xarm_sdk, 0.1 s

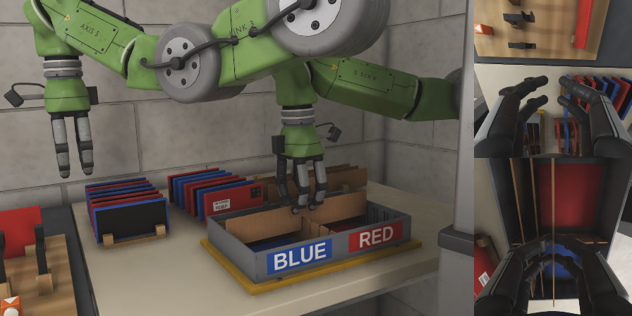R 262 -5 77, -3 -1 -100, -98 20 2, 0, tips 19 -5 146, 18 7 146, -18 7 146, -18 -6 146. L 470 332 175, 0 0 -100, 98 -21 0, 16, tips 18 16 147, 18 -16 146, -18 -16 146, -18 16 146. Base. Camera -255 531 317, 78 -59 -20, -61 -79 -4
right.set_servo_cartesian([261.9, -4.7, 76.7, 178.7, -1.0, -101.5])
right.set_gripper_position(0)
right.move_thumb(18.5, -5.3, 146.1)
right.move_index(18.4, 7.2, 146.0)
right.move_middle(-18.4, 6.6, 146.0)
right.move_ring(-18.4, -6.1, 145.8)
left.set_servo_cartesian([470.0, 332.1, 175.0, -179.9, 0.1, 77.8])
left.set_gripper_position(106)
left.move_thumb(18.4, 16.2, 146.6)
left.move_index(18.4, -15.6, 146.2)
left.move_middle(-18.4, -15.6, 146.3)
left.move_ring(-18.4, 15.6, 146.2)
base.move(0.0, 0.0, 0.0)

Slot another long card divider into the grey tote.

right.set_servo_cartesian([261.9, -5.2, 71.3, 178.6, -1.0, -102.0])
right.set_gripper_position(1)
right.move_thumb(18.5, 15.7, 134.0)
right.move_index(18.4, -22.2, 127.7)
right.move_middle(-18.4, -23.4, 126.9)
right.move_ring(-18.4, 22.0, 128.7)
left.set_servo_cartesian([470.2, 332.2, 174.9, -179.9, 0.1, 77.8])
left.set_gripper_position(110)
left.move_thumb(18.4, 15.5, 145.9)
left.move_index(18.4, -15.4, 146.6)
left.move_middle(-18.4, -15.4, 146.6)
left.move_ring(-18.4, 15.4, 146.6)
base.move(0.1, 0.0, 0.0)
